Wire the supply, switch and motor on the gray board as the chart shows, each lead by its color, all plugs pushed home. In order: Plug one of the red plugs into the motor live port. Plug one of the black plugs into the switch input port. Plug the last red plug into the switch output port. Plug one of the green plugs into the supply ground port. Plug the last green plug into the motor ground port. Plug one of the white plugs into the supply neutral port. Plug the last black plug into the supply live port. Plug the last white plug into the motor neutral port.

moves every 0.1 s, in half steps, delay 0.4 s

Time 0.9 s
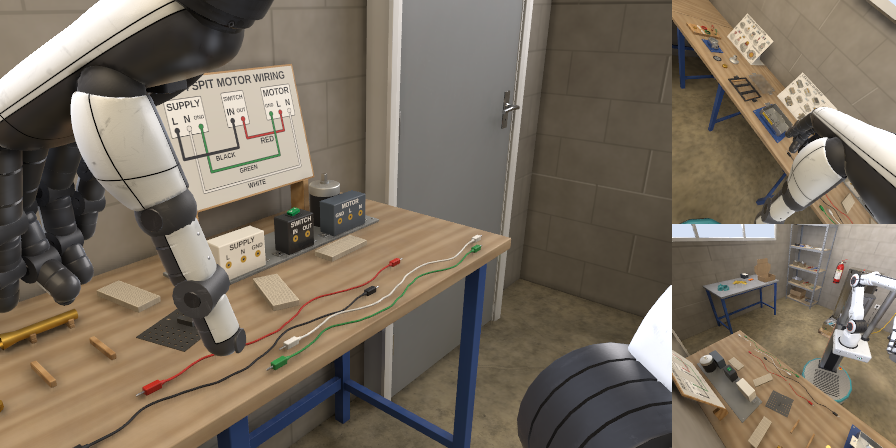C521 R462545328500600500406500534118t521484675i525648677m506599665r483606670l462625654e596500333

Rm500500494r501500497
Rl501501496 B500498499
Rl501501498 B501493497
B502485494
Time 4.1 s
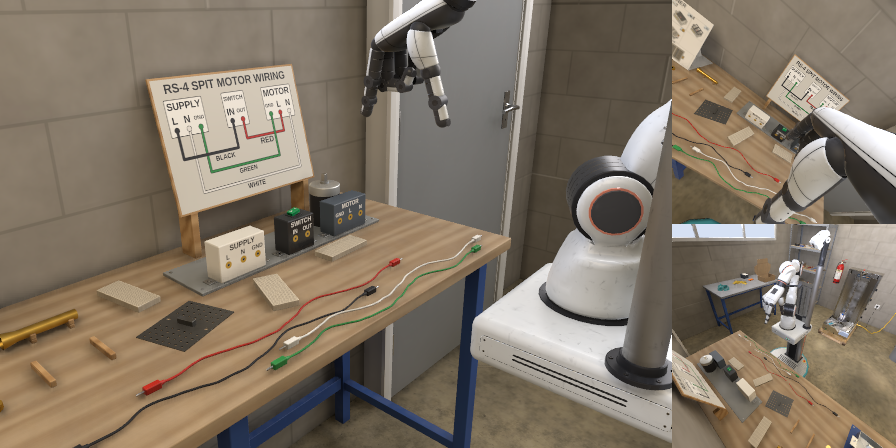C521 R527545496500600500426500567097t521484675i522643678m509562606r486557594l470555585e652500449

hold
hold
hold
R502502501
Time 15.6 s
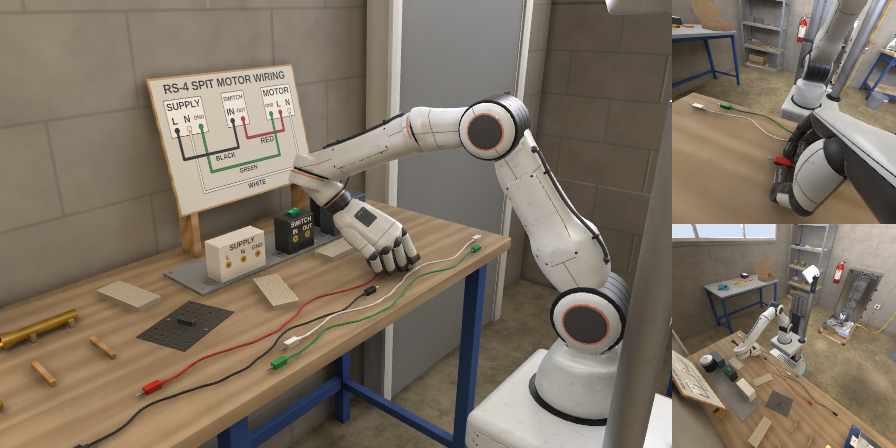C521 R531642546529591531572500431009t525545654i525589656m509561605r486557593l470555585e567552493

Ri500495500
Rt499503500i500495500
Ri500496500
Rt500499500i499500500
Rt500502498i501497498m500500498r500500499l500500499
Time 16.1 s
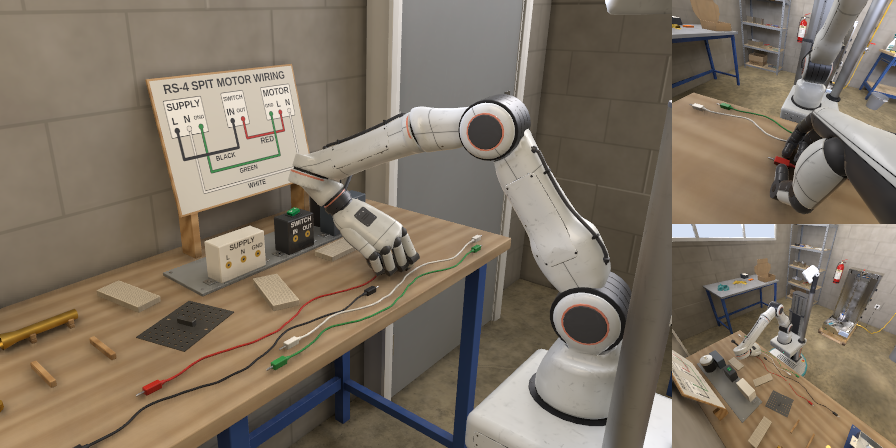C521 R531642546529591531572500431003t525549655i526584656m509561605r486557593l470555585e567552493

Rt500506497i501493496m500500495r500500496l500500496
Rt501509496i502491495l501500496
Ri501492496m500500495r500500496l501501496
Rt501509497i502491497m500500495r500500496l501501496
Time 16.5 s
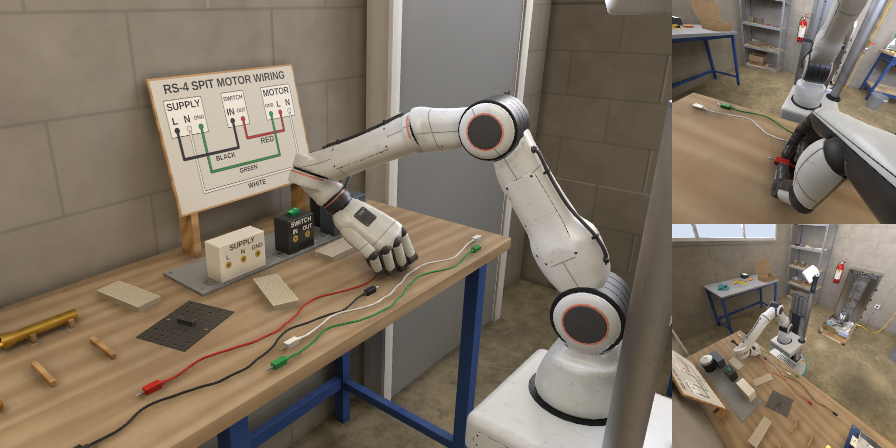C521 R531642546529591531572500431000t525550654i526581656m509561605r486557593l470555584e567552493

Rr500500496
Rt500510497m500500496r500501496l500501497
R503498500i501491495m500500496r500501496l500501497
R503484500500498500500
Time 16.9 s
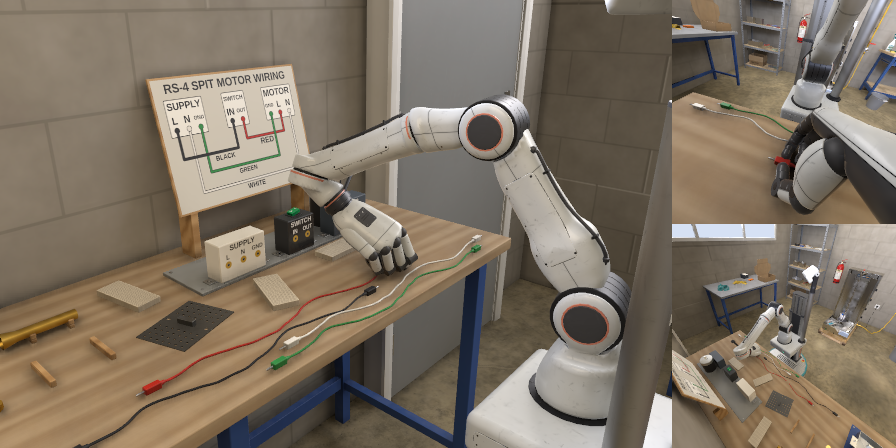C521 R531643546529591531572500431000t525551653i526579655m509562599r486557589l470556580e567552493

R502464504500494500500m500501496r499501497l500501497
R499444513500484500500t501506498i501494497r499501497
R500438521500474500500t501505498i501495497m500501497r499502498l500501498
R498448530500468500500t501506498i501494497m500502498l500501499
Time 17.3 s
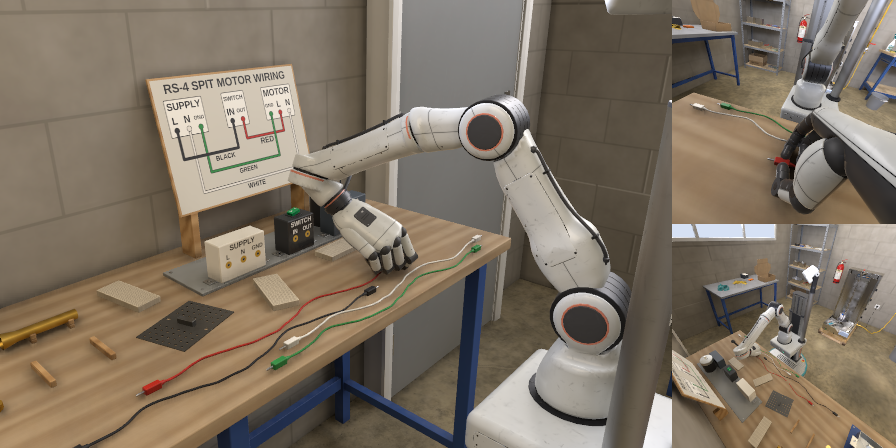C521 R531642546529591531572500431000t525551654i526579656m509562594r487557583l470558575e567552493

R497464537501464498500t501508497i501493496r500502499
R499480531501464498500t501509496i501492495r500502499
R500488521501462498500t501510496i502491495
R501492520501462498500
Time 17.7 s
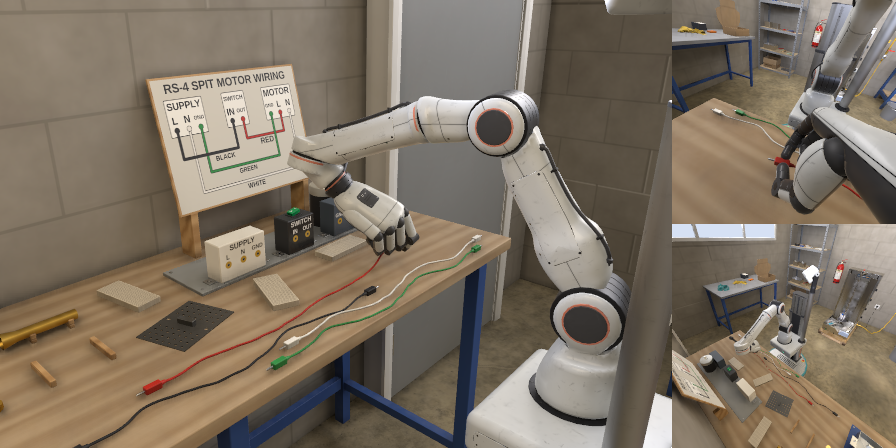C521 R530631549524591534582500442000t525551654i526579656m509563590r486559580l469559573e569550491

R500494521503464500500
R499494526502464501500
R499494526500462500500
R500494527500462500500
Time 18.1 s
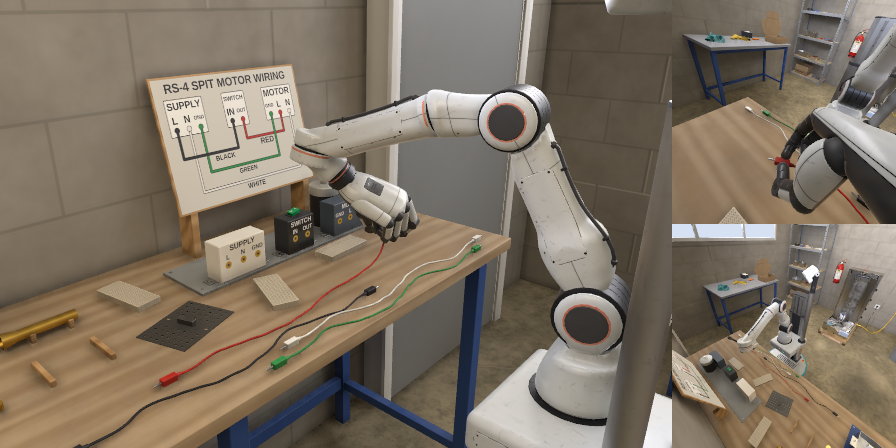C521 R529627556514591539594500467000t525551654i526579656m509564589r486561580l469559572e573547487

R499496528502462501500
R500496530502462501500
R500496527500464500500
R499496526500464500500
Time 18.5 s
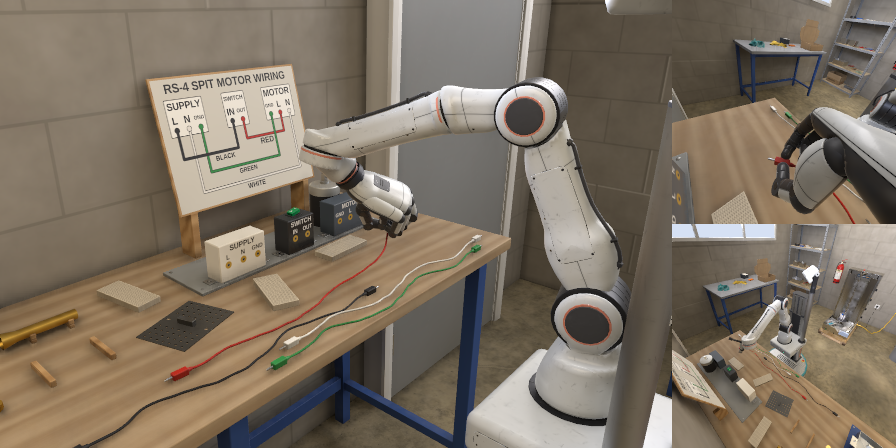C521 R528627562503591542600500494000t525551654i526579656m509564589r486561580l469559572e578544484

R499498523502464501500
R500498521502462501500
R499498523502462501500
R500500521502464501500
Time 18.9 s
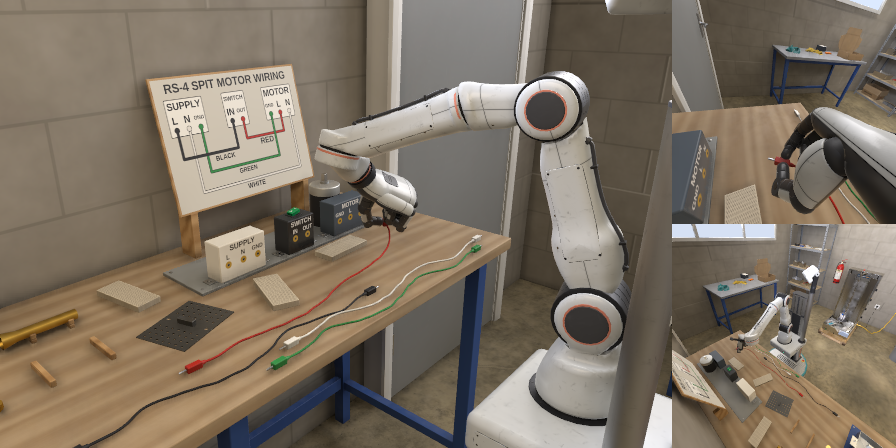C521 R526626568491591540598500522000t525551654i526579656m509564589r486561580l469559572e585541480

R496502523500464500500
R484510542500468500500
R471520560502474501500
R467528556502478501500
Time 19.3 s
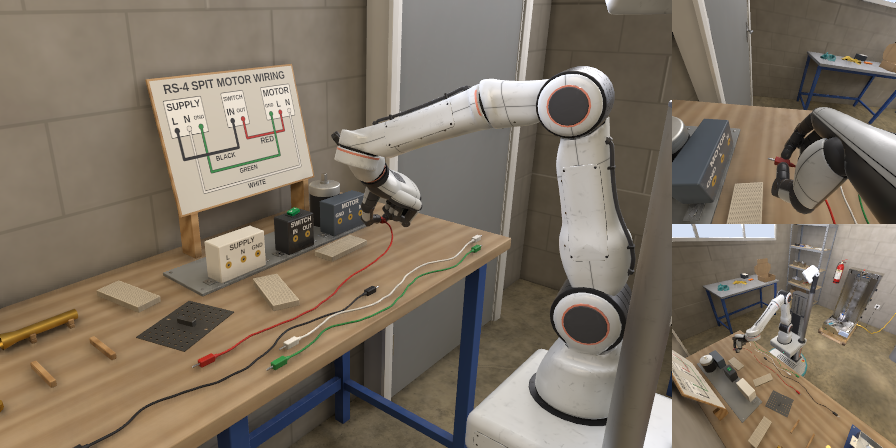C521 R525626573480591537588500548000t525551654i526579656m509564589r486561580l469559572e593539476

R471528539500484500500
R484516521502492501500
hold
hold
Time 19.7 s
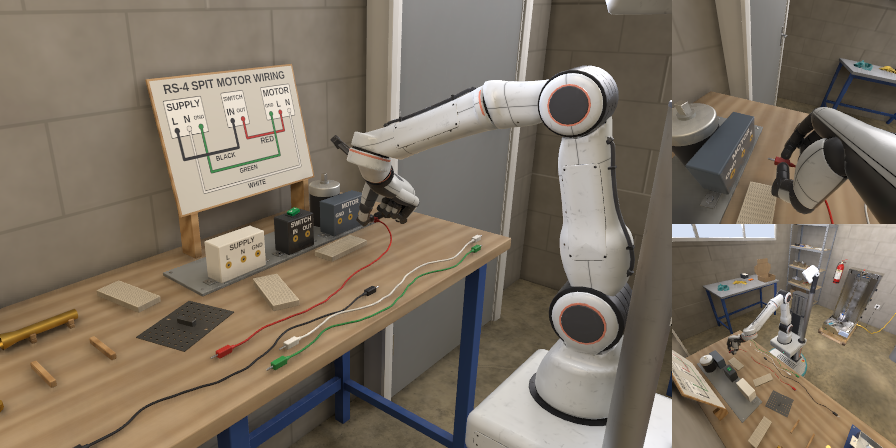C521 R520630583473591531574500567000t525551654i526579656m509564589r486561580l469559572e594539477

Rt502506498i501494497
Rt501503499i500496498
hold
hold
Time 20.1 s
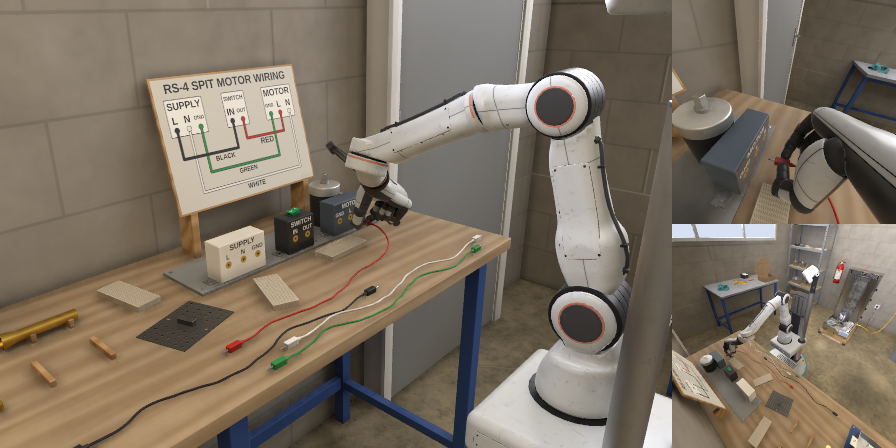C521 R517633587471591529571500571000t525551654i526579656m509564589r486561580l469559572e591540481

hold
hold
hold
R496498507
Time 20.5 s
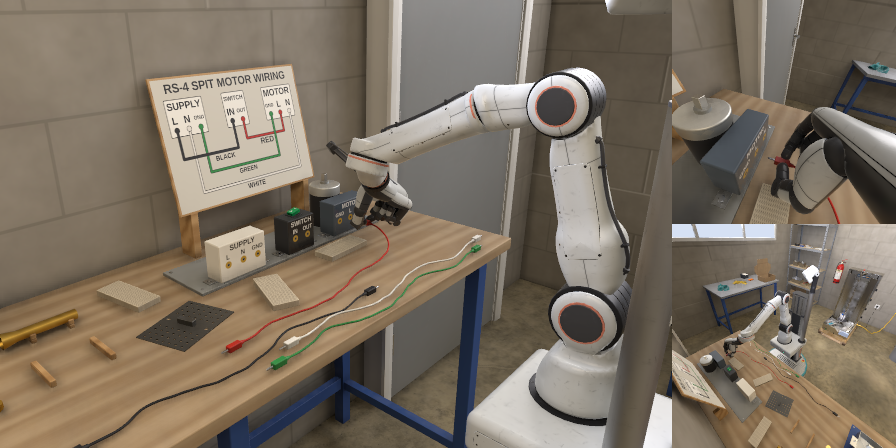C521 R517633587471591530571500571000t525551654i526579656m509564589r486561580l469559572e591540480

R491496513
R488498516
R487496515
R488498514
R489498512
R492498509
R495498506
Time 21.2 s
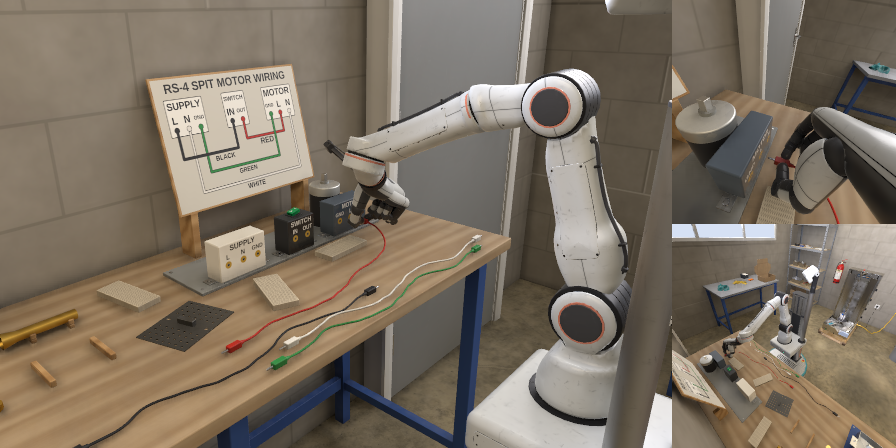C521 R515633589471591530571500571000t525551654i526579656m509564589r486561580l469559572e589541482

hold
R499498502t501505498
Rt501506497i501494497
Rt501507497i501493496
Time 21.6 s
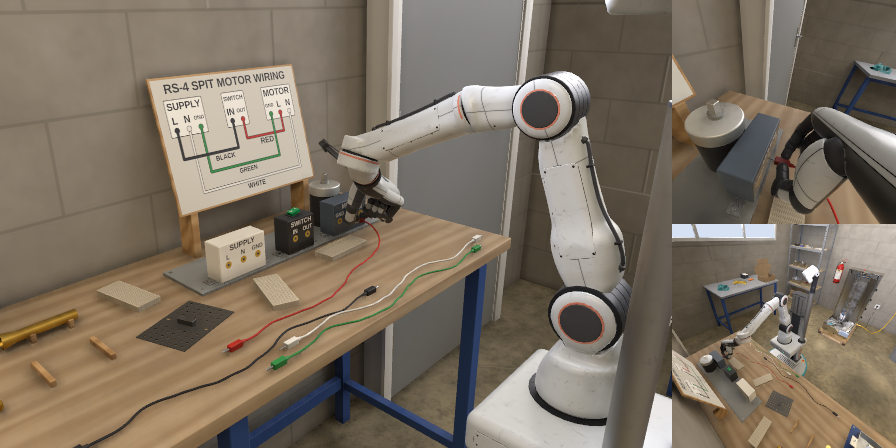C521 R512633592471591529571500571000t525551654i526579656m509564589r486561580l469559572e586542484

Rt502508497i502492496
Rt502510496i502490495
R495498503t502511495i502489494
R490498505t502512495i502488494
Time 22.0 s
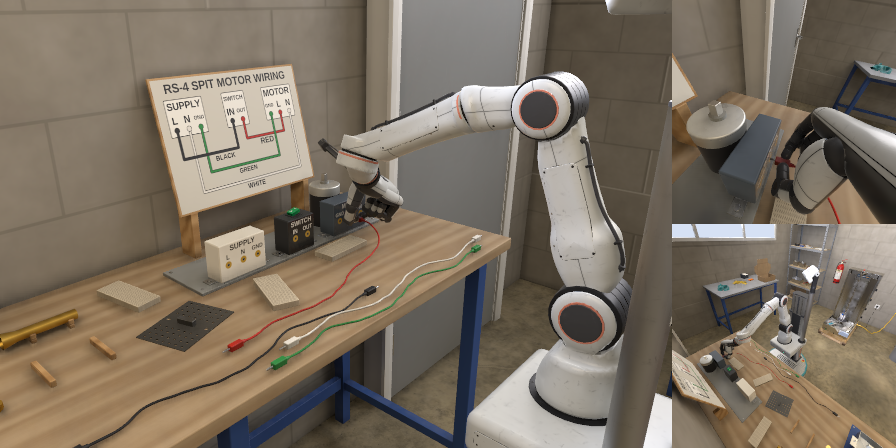C521 R512633592471591530571500571000t525551654i526580656m509564589r486561580l469559572e586542485

R489498506
R490496505
R492498506
R491500508
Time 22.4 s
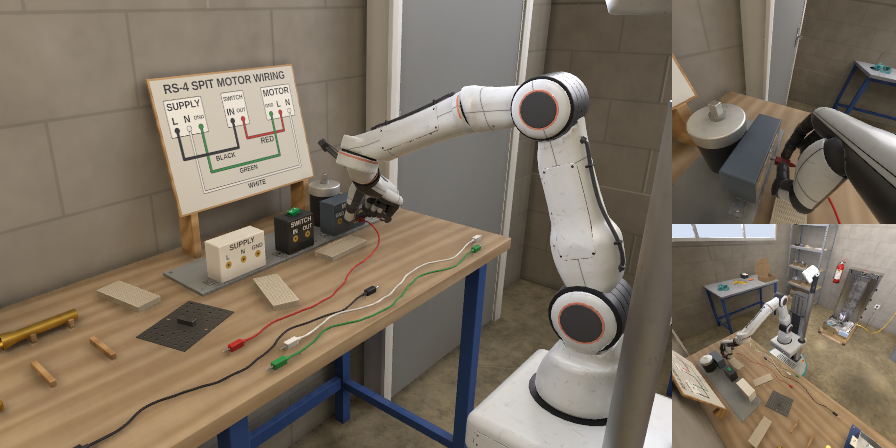C521 R512633592471591530571500571000t525551654i526579656m509564589r486561580l469559572e586542485

R491502508
R489502506
R488500505
R488498505
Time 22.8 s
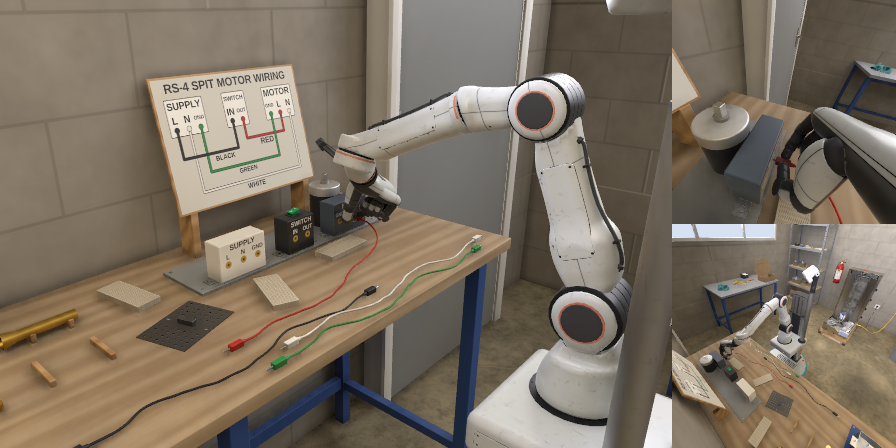C521 R510632593471591530571500570000t524552654i526580656m509564589r486561580l469559572e585542486

R490498505
hold
R490498505
Rt504508497i502491496
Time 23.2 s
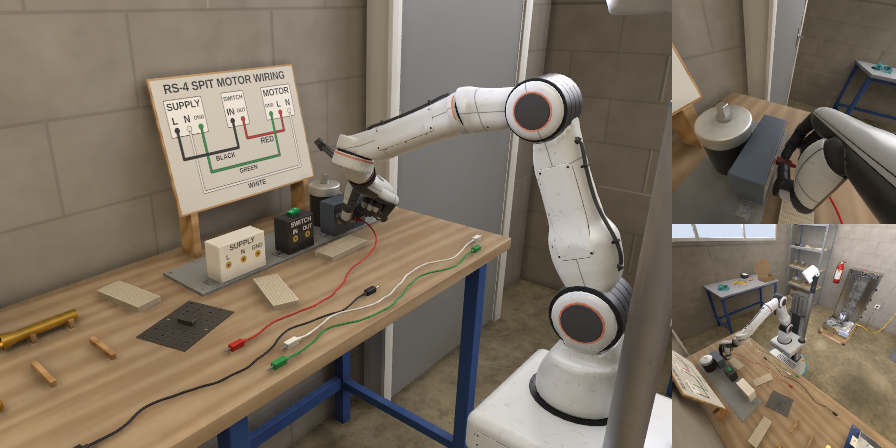C521 R509633594470591530571500570000t524552654i526580656m509564589r486561580l469559572e584543486

R495498503t501502499i500497499
R499498502t500499500i500501500
R501498498t500498500
R507498495t500498500i500502500
R519498485t501497500i500502500
R530498475t500496500i499504499
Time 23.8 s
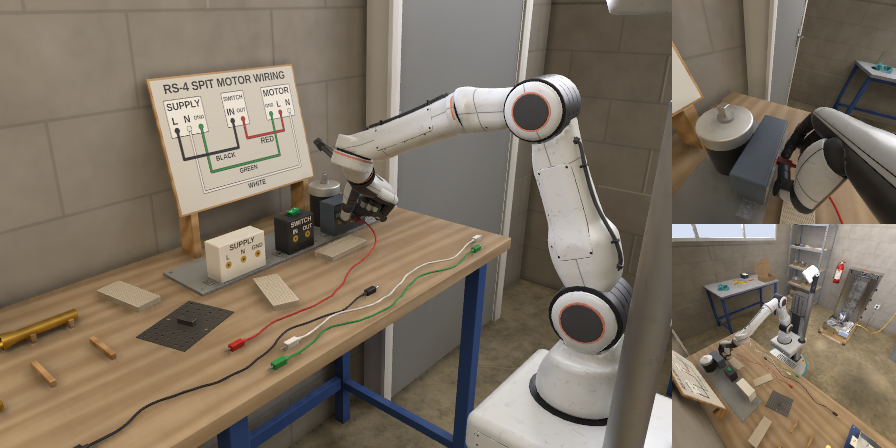C521 R509633594470591530571500570000t523552653i526580657m509564589r486561580l469559572e583543487

R522498482t500497500i499504499m500499503r500499502l500499502
Rt500499501m500498509r500499505l501497504
Rt501500501m500497511r500498505l502496506
Rt501500501i500501501m500499510r500498509l501498507
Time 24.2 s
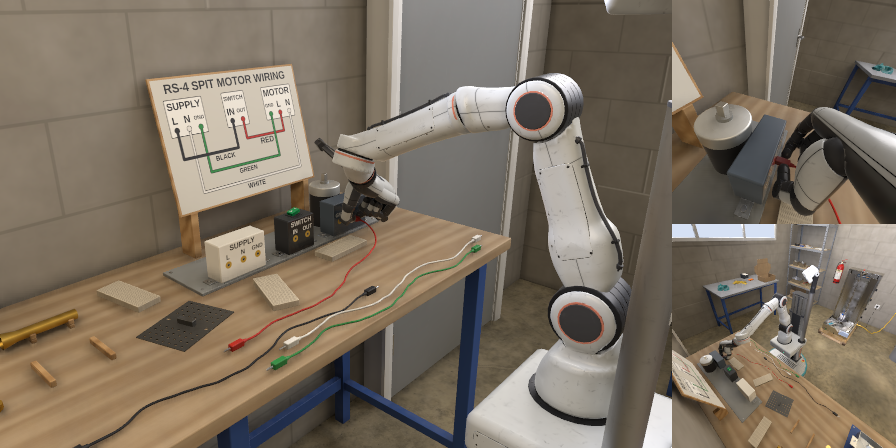C521 R510633593470591530571500571003t523549654i526583657m509564589r486561580l469559572e585542485

Rm500500503
Rm500500503r500499506l500500503
R505494497t501498500i500501500m499500503l500500503
R516474488r500500503
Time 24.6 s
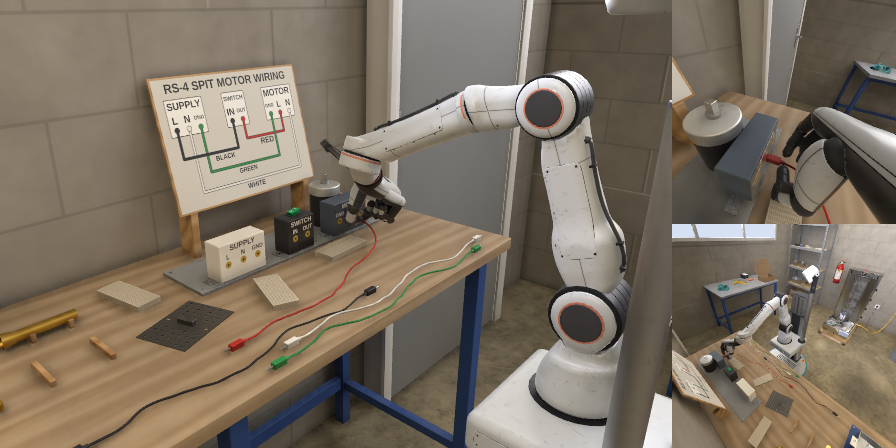C521 R513633590470591530571500571007t523547654i525587656m509562597r486559584l469556577e587541483

R527454473t500498500m500501503l501500502
R536450447
R534462428500506500500
R519478426498520499500
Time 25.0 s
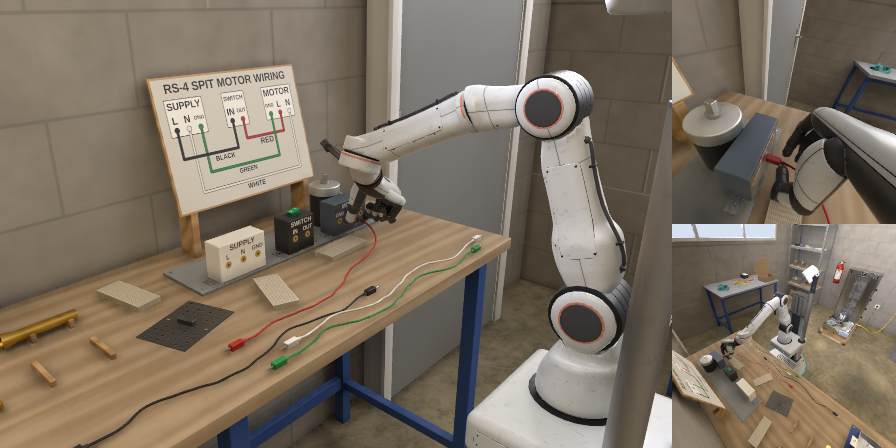C521 R513632590471591530571500571007t524546655i525588657m509561603r486557592l469555582e588541483

R501490432498532499500
R488498428498538499500
R484500419497540500500
R482502412497540500500
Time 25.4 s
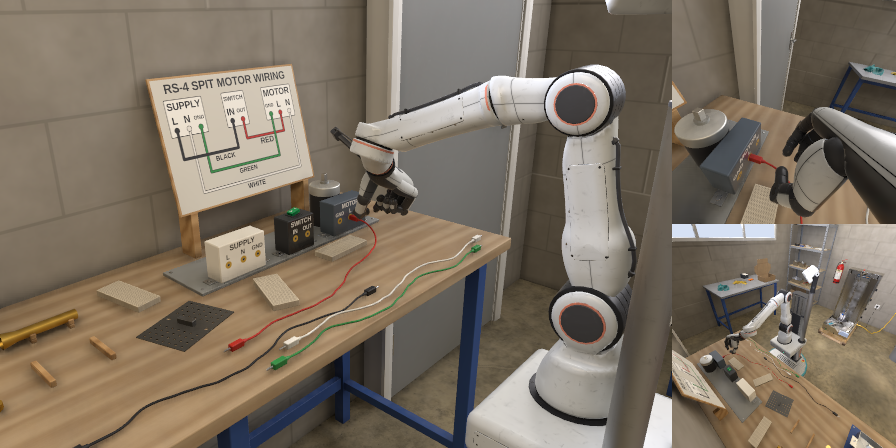C521 R520623580470590531572500570010t524544655i525589657m509562605r486557594l470555584e597538475

R482500412498538499500
R482500412498538499500
R483500413497538500500
R483502416497538500500
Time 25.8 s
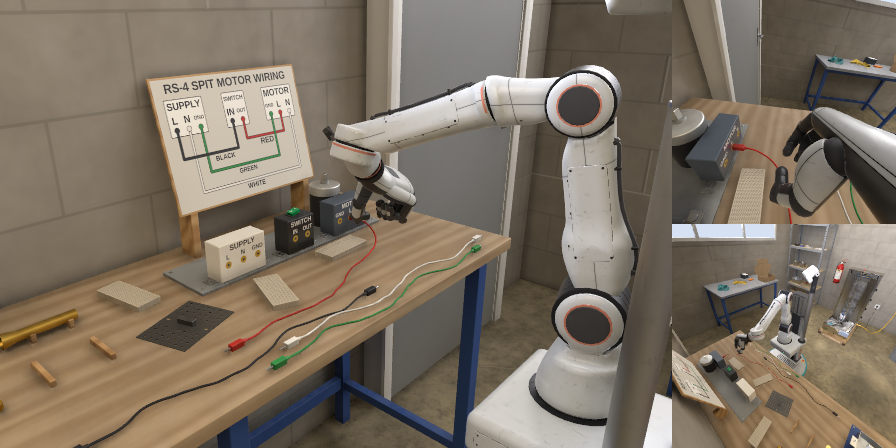C521 R519622564479590537587500548010t524544655i525589657m509562606r486557594l470555584e594538474

R484504425497538500500
R484506433497540500500
R488508438497540500500
R488510438497540500500
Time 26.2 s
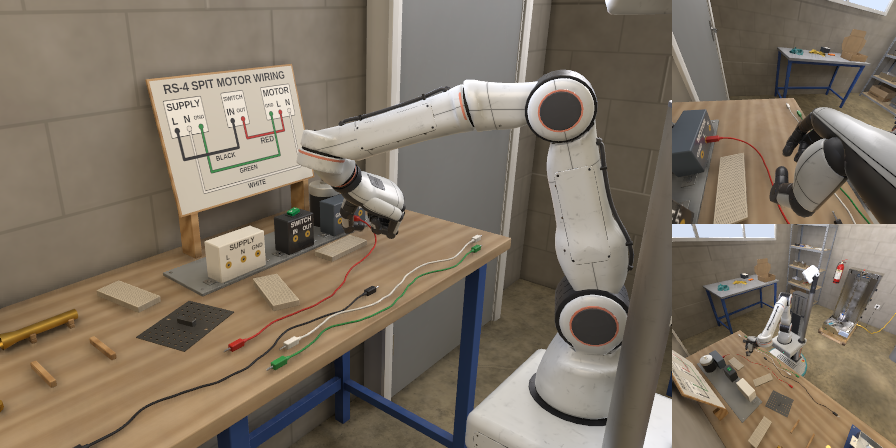C521 R516621546491590542598500522010t524544655i525589657m509562606r486557594l470555584e585540474

R488512438497538500500
R488516438498538499500
R489518440500540500500
R489520445499538502500
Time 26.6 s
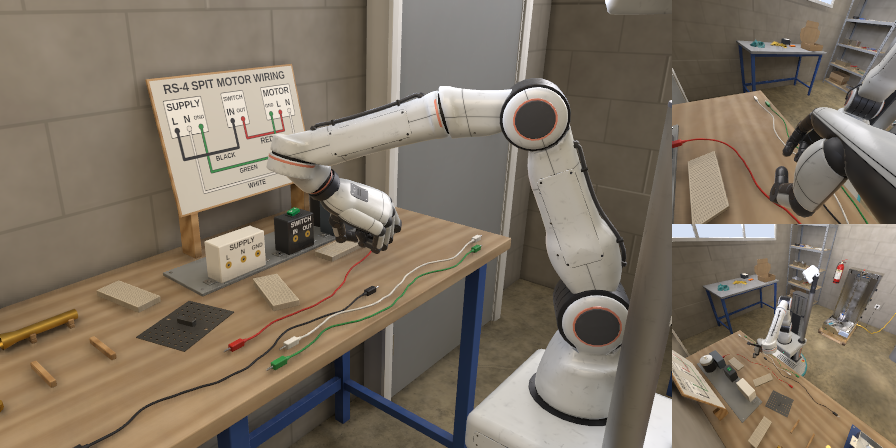C521 R513622530503590543600500493010t524544655i525589657m509562606r486557594l470555584e575544475

R491520450499538502500
R490522454497538500500
R492520458497538500500
R495516466499532502500
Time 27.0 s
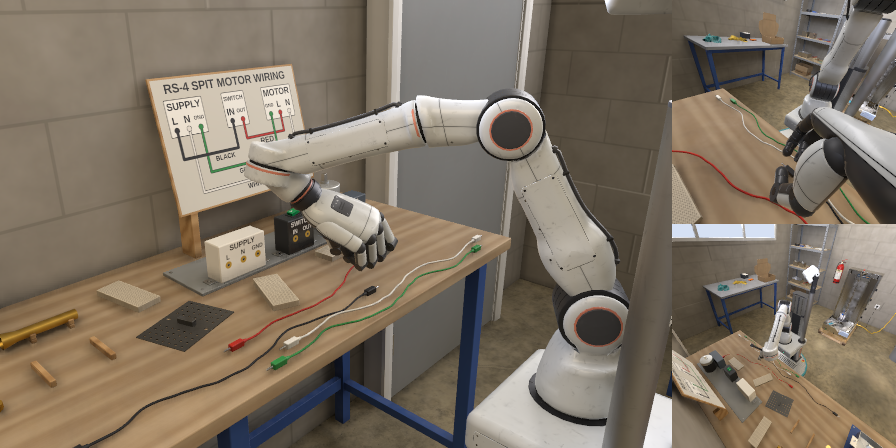C521 R511625517515590540593500465010t524544655i525589657m509562606r486557594l470555584e567548476

R497512476499522502500
R499506489499510502500
hold
hold
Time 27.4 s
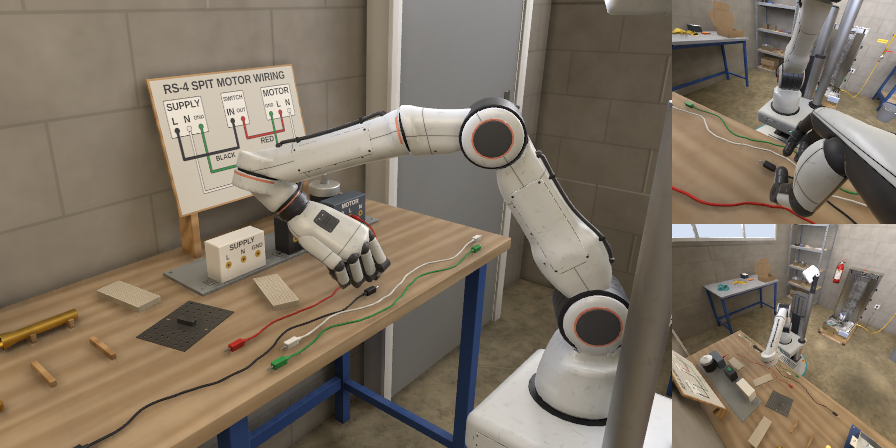C521 R509629506526590534580500440010t524544655i525589657m509562606r486557594l470555584e561551478

R503500503
R512512513
R522524527
R526530534
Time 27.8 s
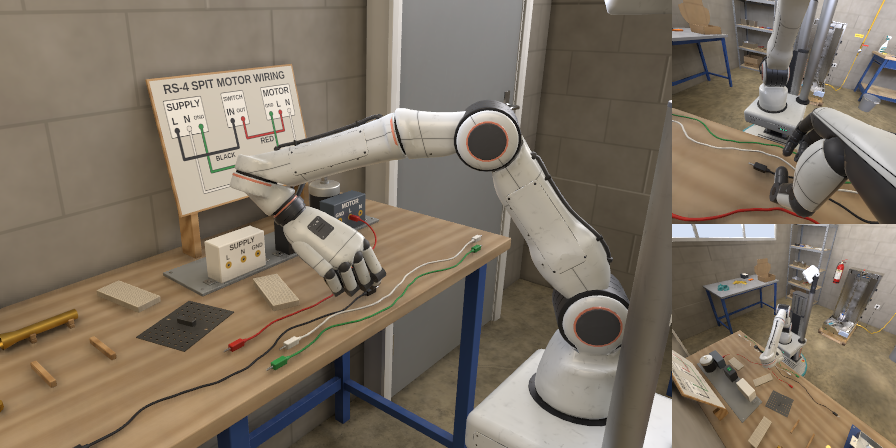C521 R508631503529590532573500432010t524544655i525589657m509562606r486557594l470555584e560552478

R525528530499500502500
R517524520
R511520512t500504500i500497500
R506518505t500506500i500494500
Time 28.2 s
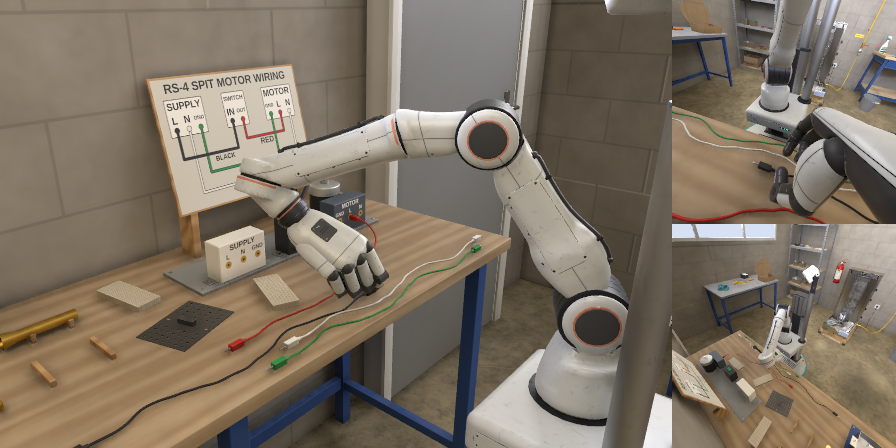C521 R511634506529590531573500432010t524544655i525589657m509562606r486557594l470555584e561552479

R504518501
R503510500t500503500i501494500
Rt500502500i501495500
R503502503i501495500
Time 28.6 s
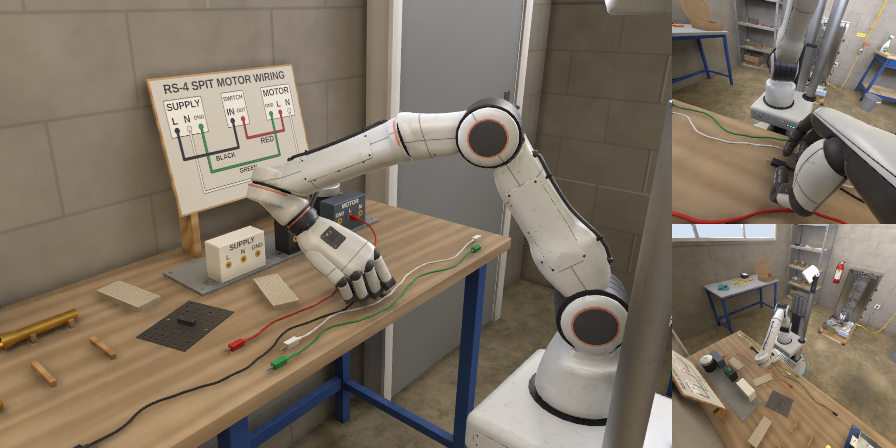C521 R514640511529591531573500432009t524545655i525588657m509562606r486557594l470555584e561552481

Rt500500499i500498499
Rt500504498i500495497m500500496r500500497l500500498
Rt501508496i501492495m500499495r500500496l501500496
Rt501510496i502490495r500500496
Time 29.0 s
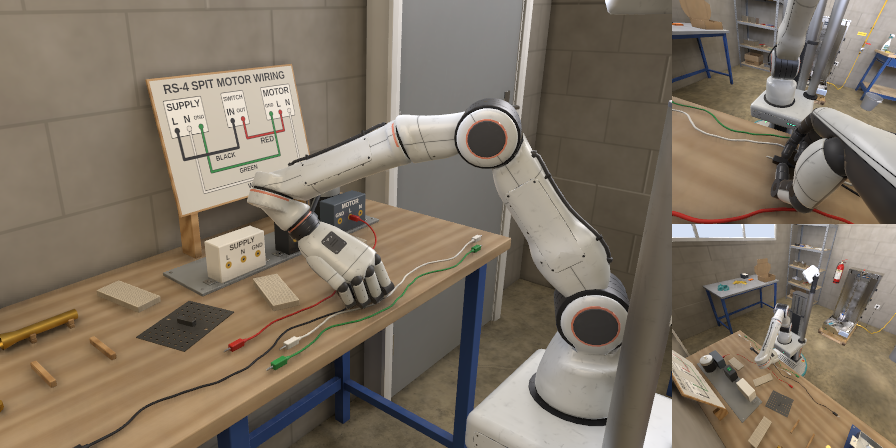C521 R514642511529591531573500432000t525550655i526581657m509562606r486557594l470555584e561552481

Rm500500495r500500496l501501496
Rm500500495r500500496l501501496
Rm500500496r500500496
Rm500500496r499501496l500501497
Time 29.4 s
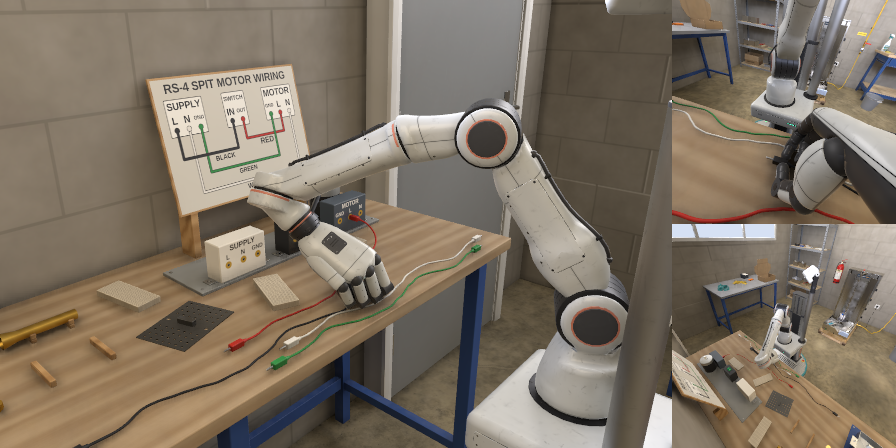C521 R514642511529591531573500432000t525551653i526579656m509562602r486557591l470556582e561552481

Rm500500496r499501496l500501497
R503496500
R502482501i502490495m500501496r500501496l500501497
R499464504500496500500t500508497i501492496
